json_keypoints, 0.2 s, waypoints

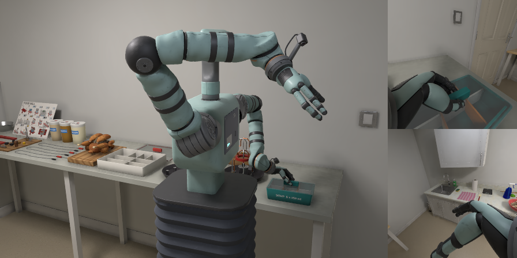R 362 -364 1489, 74 10 -67, 3 -99 -12, 81, tips 13 -10 103, 18 89 104, 3 90 105. L 243 458 955, 68 -18 -71, -24 -97 2, 14, tips 17 -25 105, 19 -54 104, 4 -51 98. Base. Camera 371 -1158 1633, -35 90 -25, 94 35 -2
{"right": {"points": [273.7, -376.4, 1568.5, 360.8, -314.1, 1494.6, 363.8, -413.9, 1482.5], "thumb": [12.6, -10.3, 103.3], "index": [17.8, 89.0, 104.3], "middle": [3.4, 89.6, 105.3]}, "left": {"points": [161.9, 480.4, 1040.8, 239.0, 441.7, 955.7, 247.3, 475.0, 955.0], "thumb": [16.6, -25.4, 105.2], "index": [18.8, -54.1, 103.9], "middle": [4.4, -50.7, 98.1]}, "base": [0.0, 0.0, 0.000]}

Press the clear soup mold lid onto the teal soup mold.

{"right": {"points": [273.0, -376.7, 1568.5, 360.1, -314.4, 1494.6, 363.2, -414.2, 1482.5]}, "left": {"points": [160.9, 480.4, 1040.4, 235.9, 432.6, 955.6, 248.6, 483.9, 954.4], "thumb": [14.6, -13.4, 104.2], "index": [18.8, -64.1, 104.9], "middle": [4.4, -65.7, 103.1]}, "base": [-0.1, 0.1, 0.000]}
